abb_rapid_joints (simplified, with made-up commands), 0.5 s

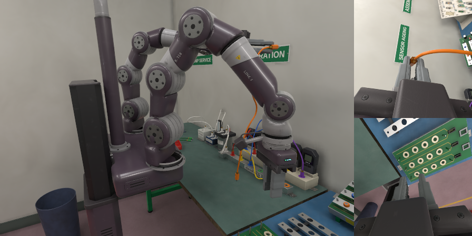R joints 51 7 22 113 0 39 -34, 263 -438 205, 0 1 -100, -29 -96 -1, 23. L joints -47 -5 28 79 -67 -13 -19, 412 -263 574, 50 -85 -13, -15 6 -99, 13. Torso joints 716. Base. Camera -149 -772 533, 39 88 -25, 91 -42 -5
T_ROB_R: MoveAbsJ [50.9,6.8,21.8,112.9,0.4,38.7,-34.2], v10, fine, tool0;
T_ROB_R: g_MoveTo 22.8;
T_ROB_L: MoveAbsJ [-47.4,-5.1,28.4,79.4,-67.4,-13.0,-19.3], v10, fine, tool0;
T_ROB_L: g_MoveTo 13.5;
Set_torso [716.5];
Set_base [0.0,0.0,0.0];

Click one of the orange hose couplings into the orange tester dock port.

T_ROB_R: MoveAbsJ [50.9,6.7,21.8,113.0,0.3,38.7,-34.1], v10, fine, tool0;
T_ROB_L: MoveAbsJ [-47.3,-5.2,28.3,79.5,-67.5,-13.1,-19.2], v10, fine, tool0;
T_ROB_L: g_MoveTo 0.1;
Set_base [0.0,-0.2,0.0];
